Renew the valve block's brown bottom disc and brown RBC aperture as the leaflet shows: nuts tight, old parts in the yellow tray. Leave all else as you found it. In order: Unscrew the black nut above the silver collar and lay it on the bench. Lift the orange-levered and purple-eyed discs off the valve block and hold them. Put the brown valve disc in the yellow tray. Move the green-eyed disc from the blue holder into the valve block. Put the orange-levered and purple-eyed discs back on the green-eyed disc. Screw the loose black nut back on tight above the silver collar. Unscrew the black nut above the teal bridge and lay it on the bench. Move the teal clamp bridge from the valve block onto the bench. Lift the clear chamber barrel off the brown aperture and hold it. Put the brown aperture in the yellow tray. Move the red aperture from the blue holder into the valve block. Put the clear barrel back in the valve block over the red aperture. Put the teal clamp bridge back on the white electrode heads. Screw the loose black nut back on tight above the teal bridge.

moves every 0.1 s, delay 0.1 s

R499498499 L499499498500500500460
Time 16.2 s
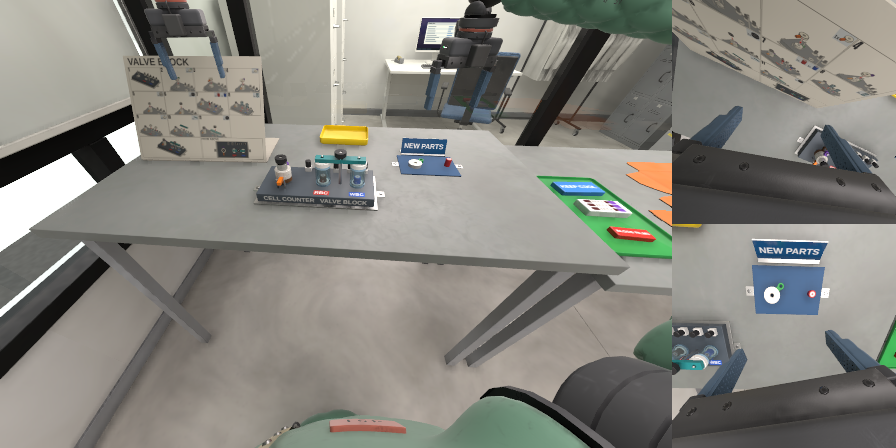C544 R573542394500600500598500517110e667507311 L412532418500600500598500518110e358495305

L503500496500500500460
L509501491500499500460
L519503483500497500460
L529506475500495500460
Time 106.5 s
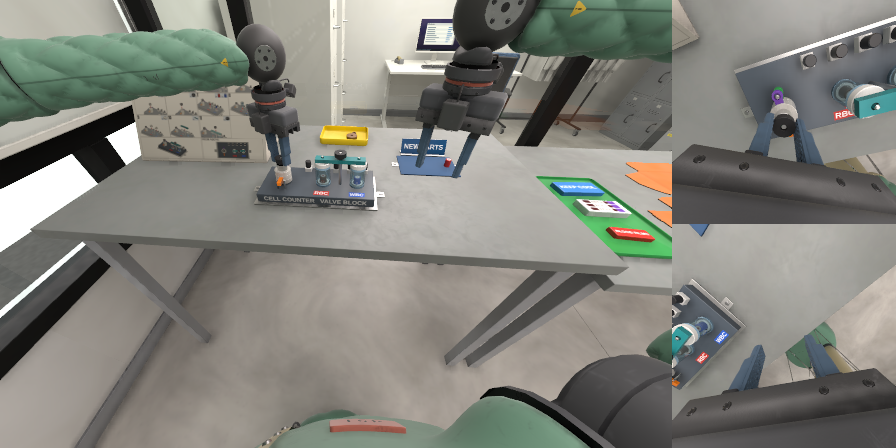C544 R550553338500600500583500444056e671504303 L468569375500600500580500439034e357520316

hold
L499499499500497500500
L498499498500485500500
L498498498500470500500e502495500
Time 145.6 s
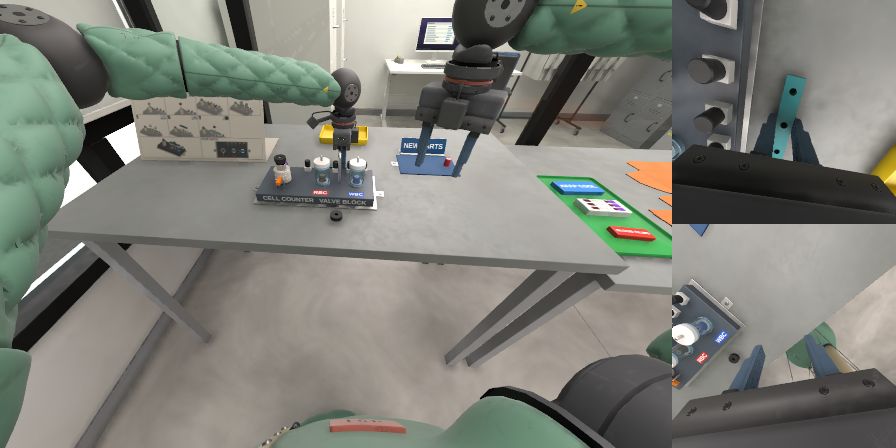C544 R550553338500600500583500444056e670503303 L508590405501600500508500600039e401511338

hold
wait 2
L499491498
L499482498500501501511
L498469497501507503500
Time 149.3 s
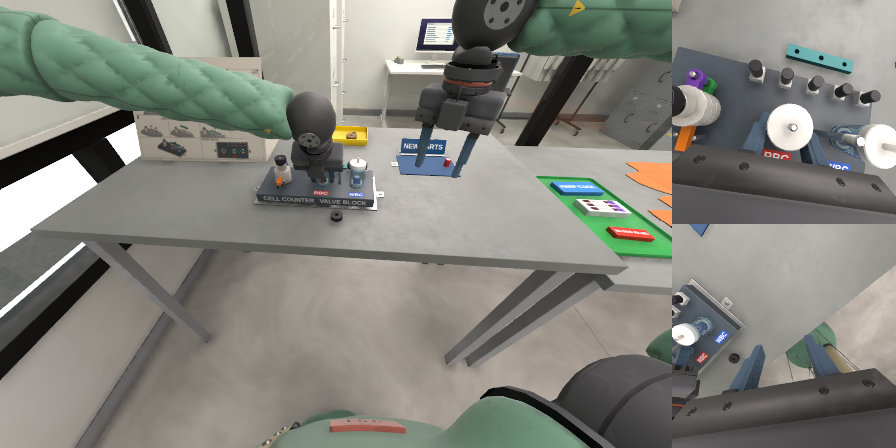C544 R550553338500600500583500444056e670504303 L494581374504586550600500493038e373502321

L499485499
L500480499
R498499499501500500478 L498477499
R492500500 L492473499
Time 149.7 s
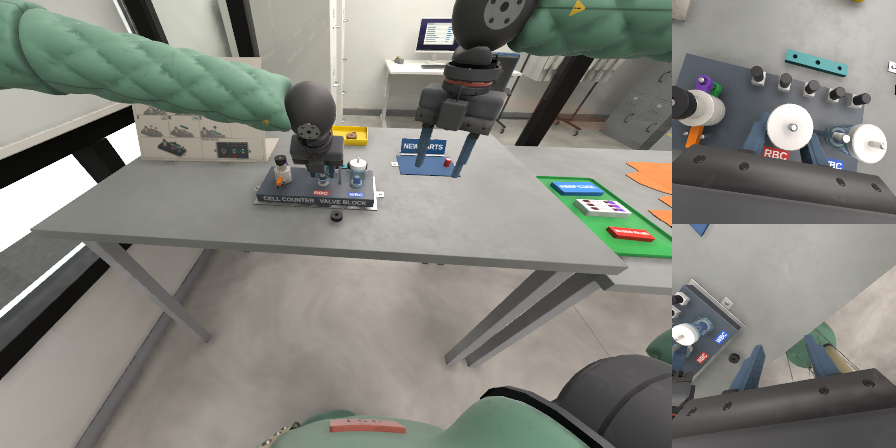C544 R550553338500600500583500444056e670504303 L494576374504586550600500493038e372500320

R483502502 L484471500
R468505506 L470471503e476495479
R456507510e461475535 L458474504e468499473
R449509513e453474540 L450476505e463504470
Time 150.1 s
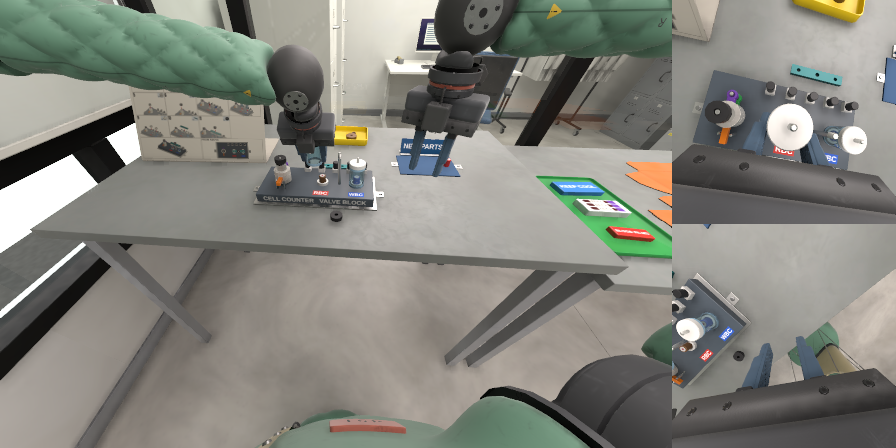C544 R543555340500600500583501444034e664499309 L487564375504586550600500493038e365496313

R449510515500500500500e452480540 L449479505e464507470
R451510519e451485539 L450482505e466510470
R453510522e451489537 L450484505e467512470
R455510527e452493536 L448484505e468513469
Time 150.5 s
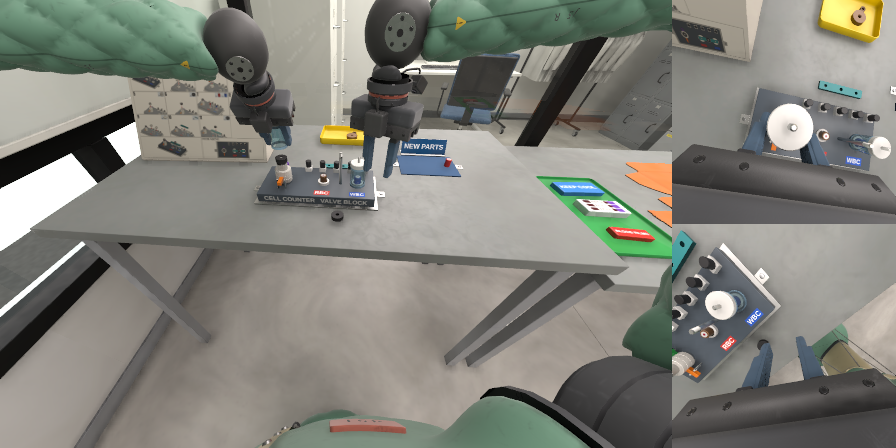C544 R522559347501600500583500444034e644488325 L466556378504586550600500493038e350498298

R458510532e454498534 L446485504e470514468
R464512536e458504530 L447487504e473515470
R469514538e462508528 L450488505e477515473
R474519535e466511526 L458489505e482513478
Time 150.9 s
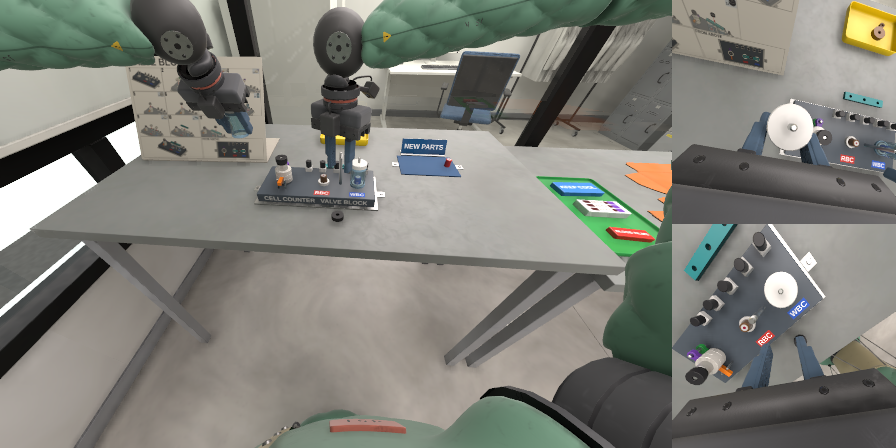C544 R504565361501600500583499444034e625486338 L443550380504586550600500492038e336503283

R482523525 L470492503e488510486
R492525514 L482494501e494506493
R499523505 L491495500
R502515500
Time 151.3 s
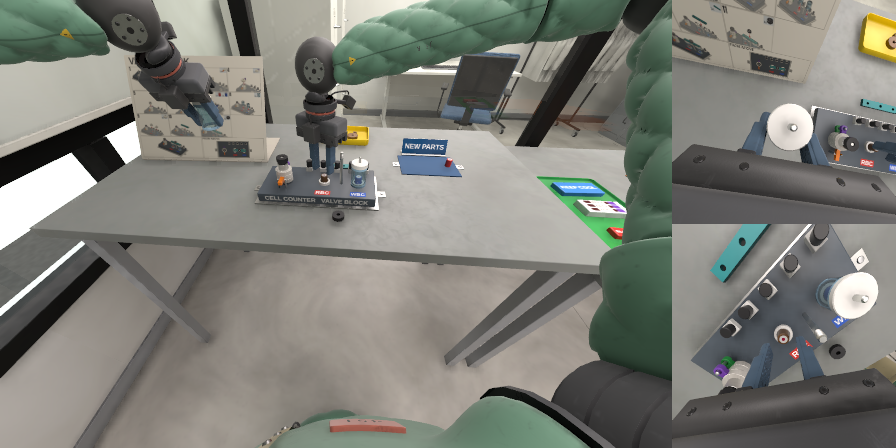C544 R495575372500600500583500444034e615490346 L429547382504586550600500493038e330506274

R501509499
hold
R501501499
R501500499500500500466
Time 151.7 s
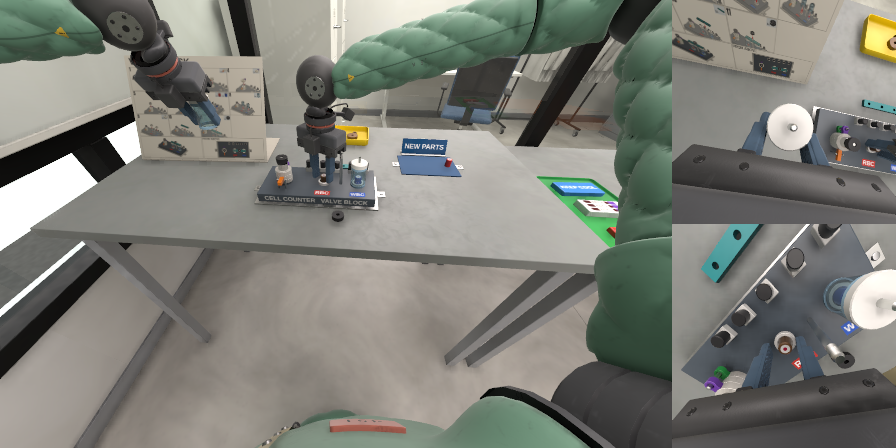C544 R494580373500600500583500444034e614492348 L428547382504586550600500493038e329507273

hold
hold
hold
hold
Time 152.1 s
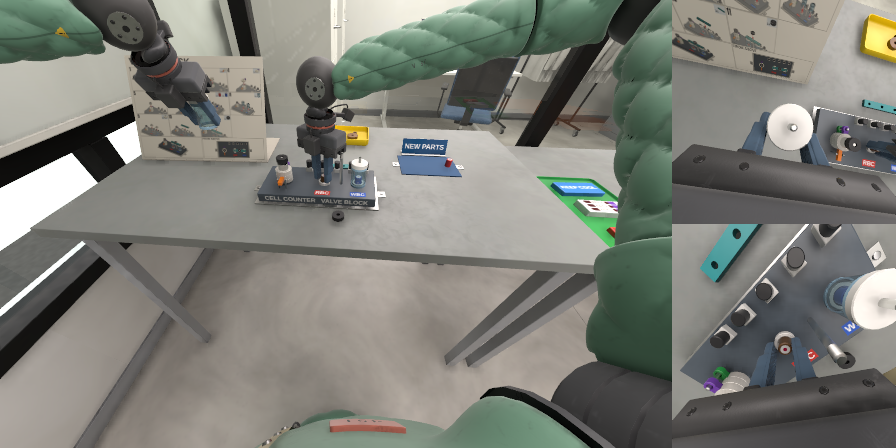C544 R495580372500600500583500444017e614492348 L428547382504586550600500493038e329507273

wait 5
L502498499
hold
L502498500
hold
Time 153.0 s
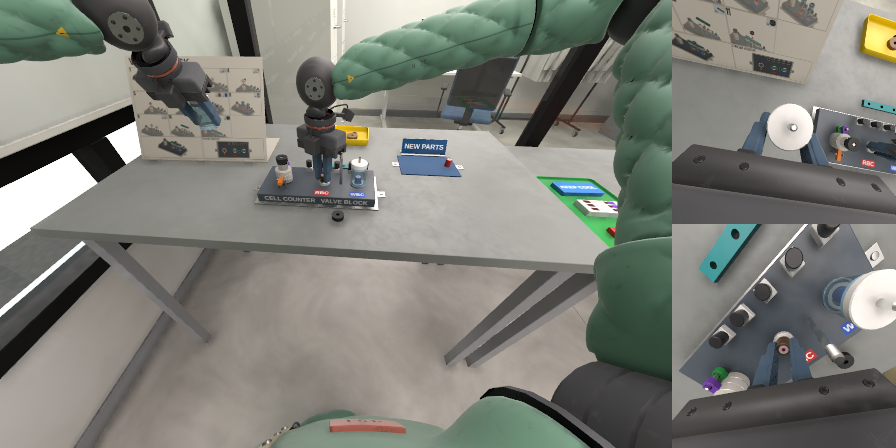C544 R495580373500600500583500444016e614492348 L428547382504586550600500493038e329507274

hold
R501495500
R501492500
R501488499
R501484499
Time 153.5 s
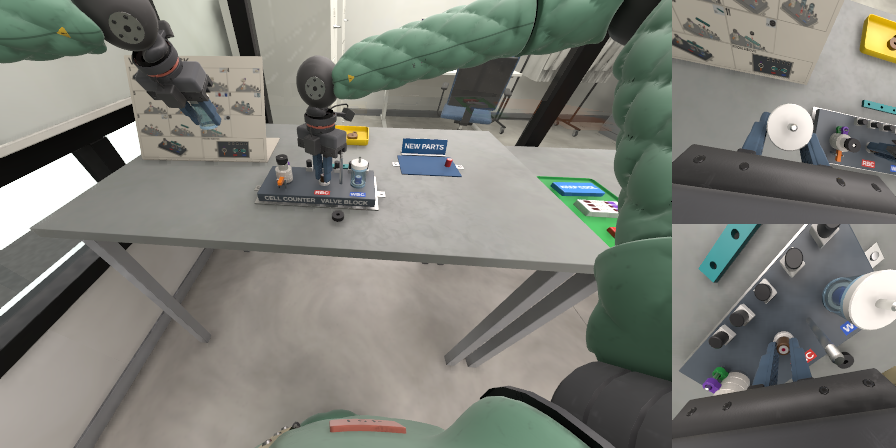C544 R495579372501600499583499444016e615492347 L428547382504586550600500493038e329506273

R502481500
R502482504
R503485517500501500500e495499502 L501499499
R504486532500502500500e493501504
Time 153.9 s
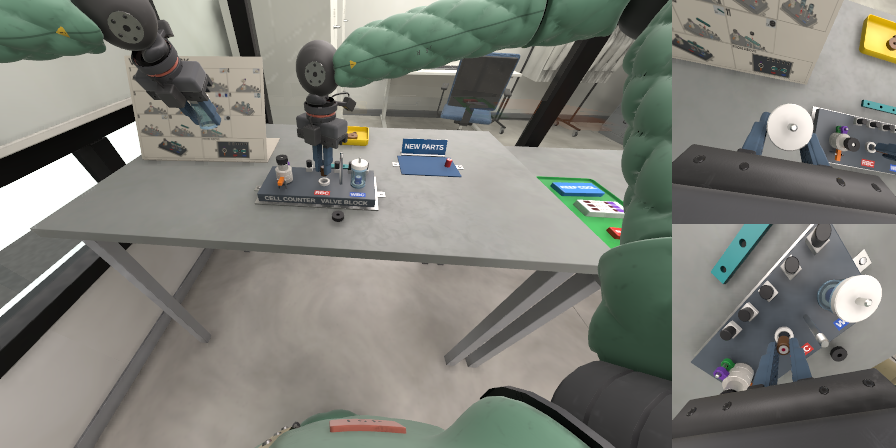C544 R495573373500600500583500444016e616491346 L428547382504586550600500493038e329507274

R504488544500503500500e491506507
R504492550500504500500e488509510
R504494551501505500500e485510512
R503495551501505500500e483510513
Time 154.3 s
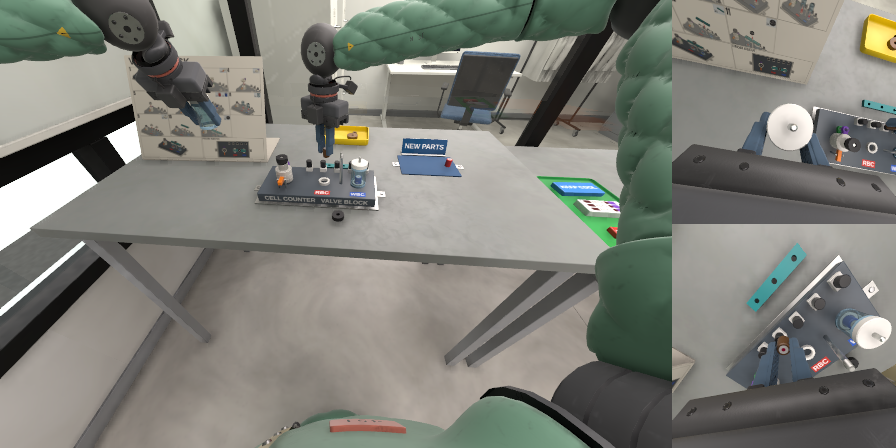C544 R496569391500600499580499440016e613491348 L428547382504586550600500493038e329507273

R504497552501505500500e480511514
R504498552501505500500e478513515
R503499551501505500500e476514516
R504500553501505500500e473515517
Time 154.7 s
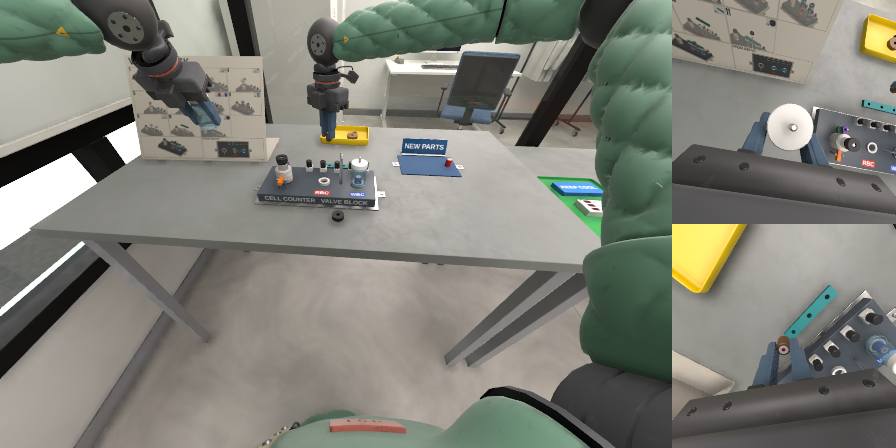C544 R497568414500600500575500434016e607494352 L428547382504586550600500493038e329507273

R503500553501505500500e471516517
R503502552501505500500e469518517
R503502551501504500500e466519517
R504504551501504500500e463521517
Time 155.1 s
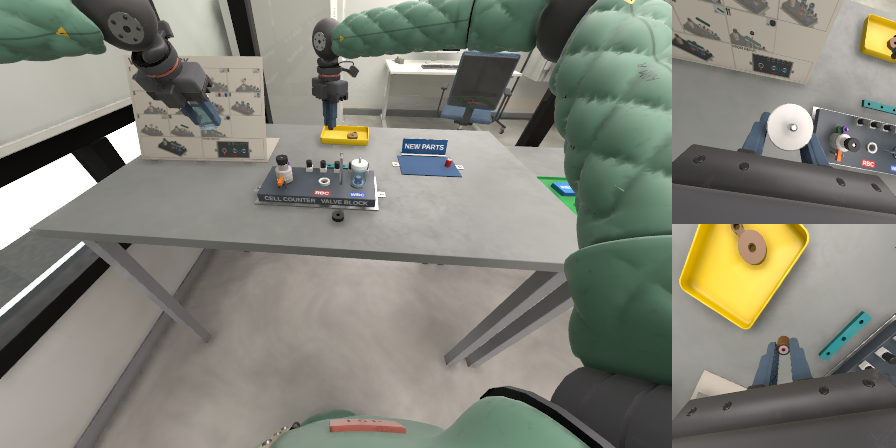C544 R499569440500600500569500428016e594501359 L428547382504586550600500493038e329507273

R504508549501504500500
R503511543501503500500
R502514529501502500500
R502515515
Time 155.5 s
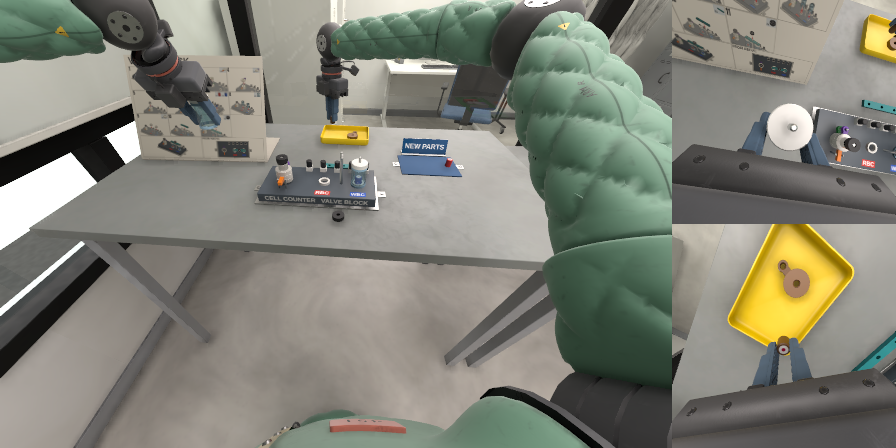C544 R500572458500600499566500425016e584507363 L428547381504586550600500493038e330506273

R501512505
R501507500
hold
hold
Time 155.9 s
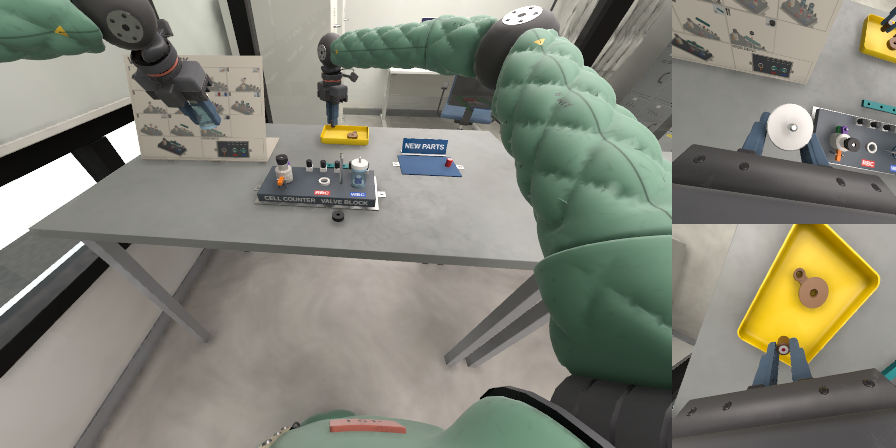C544 R500578463500600500565500424016e581511365 L428547381504586550600500493038e329506273

hold
hold
hold
R503499499
R504499499
